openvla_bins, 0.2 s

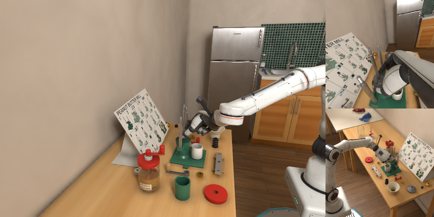R 102 115 959, -66 61 44, 29 -33 90, 23, tips 21 36 177, 21 96 178, 10 64 89, -14 61 79, -31 60 72. Base. Camera 568, -1 -94 -34

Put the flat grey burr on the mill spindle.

129 134 131 128 128 128 15 128 128 128 128 128 128 128 128 128 128 128 128 128 128 128 128 128 128
